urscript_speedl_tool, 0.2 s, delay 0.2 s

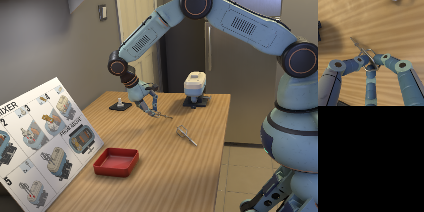R -64 478 1145, 41 88 23, -76 47 -44, 10, tips 0 -12 147, 11 7 147, -11 7 147. Base. Camera 550, -3 37 93, 100 7 0

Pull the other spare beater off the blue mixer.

speedl(in_tool([-0.001, 0.062, 0.063, 0.00, 0.00, 0.00]), a=5)
rq_move(225)
set_thumb([0.000, -0.027, -0.001])
set_index([0.024, 0.017, 0.001])
set_middle([-0.027, 0.015, -0.004])
set_base([0.000, 0.000, 0.00])
